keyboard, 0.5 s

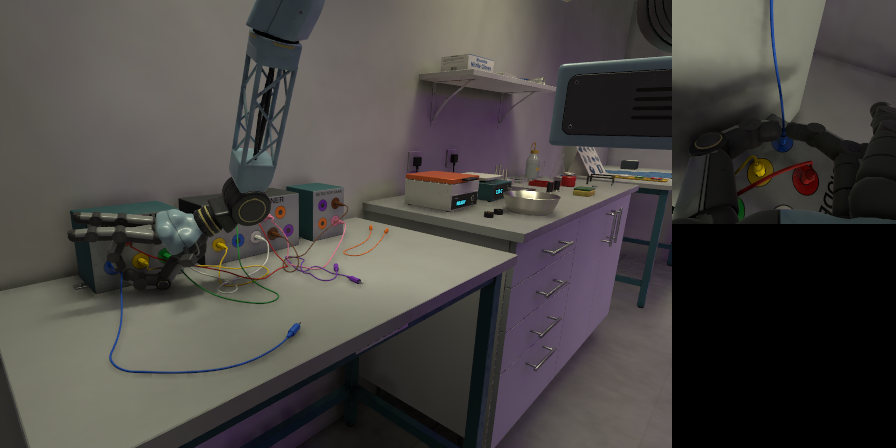R -411 280 732, -84 48 -23, -38 -84 -38, 4, tips 0 -15 157, 30 114 165, 0 12 158, -30 118 163. Camera 330, 0 24 97, 100 -2 0

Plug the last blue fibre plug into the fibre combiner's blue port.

> d51 r29 s17 i1 l1 z20 thumb 0 0 -1 index 0 7 -5 middle 0 1 0 ring 0 2 -2
